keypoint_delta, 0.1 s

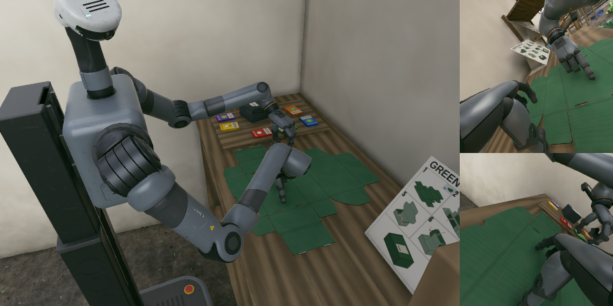R 122 779 869, 0 100 2, -30 -2 96, 72, tips 17 -14 121, 29 105 123, 6 44 75, -13 40 66. L 182 717 1079, 17 97 -19, -62 26 74, 33, tips 17 -13 110, 27 -80 112, 6 -43 75, -13 -41 67. Base. Camera 1613, -4 57 82, 100 6 0

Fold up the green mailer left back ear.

R507505486497501505500499497t501502501i500500500m500500500r500500500 L505507490498502504503500497t500500501i500500500m500500500r500500500
